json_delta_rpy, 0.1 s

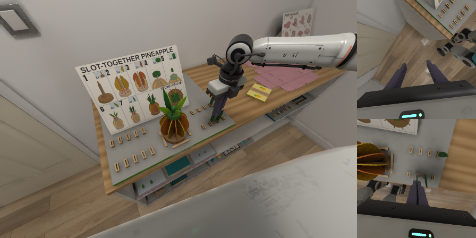R 431 -289 120, 1 0 -100, 17 -98 0, 2. L 407 472 332, 0 0 -100, -57 -82 0, 70. Base. Head -18 52. Camera 142 -23 531, 59 -19 -79, -31 -95 0

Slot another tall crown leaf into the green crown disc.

{"right": {"position": {"x": -0.6, "y": 6.4, "z": 25.1}, "rotation": {"roll": 0.3, "pitch": 0.2, "yaw": 2.0}, "grip": 0.00}}
